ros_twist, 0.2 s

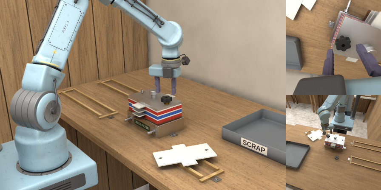R 531 -36 163, 1 0 -100, -51 86 -1, 47. Base. Camera -273 -1059 634, 52 78 -35, 82 -57 -5

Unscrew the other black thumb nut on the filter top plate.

twist: {linear: {x: 0.000, y: 0.011, z: -0.063}, angular: {x: 0.00, y: 0.00, z: 0.00}}
gripper: {position: 0.048}
cmd_vel: {linear: {x: 0.000, y: 0.000}, angular: {z: 0.00}}
